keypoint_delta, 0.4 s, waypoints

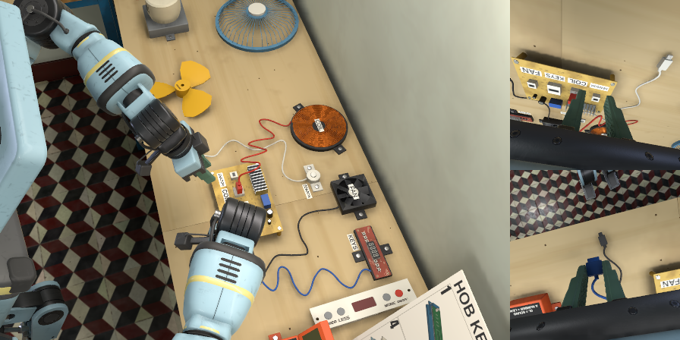R -73 1056 474, -24 97 -5, -25 -1 97, 23. L -105 1052 725, 39 91 12, -28 0 96, 29. Camera 1139, 0 82 57, 100 0 0

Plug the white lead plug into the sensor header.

R452483577599501551610501506 L519488558400521472403522473
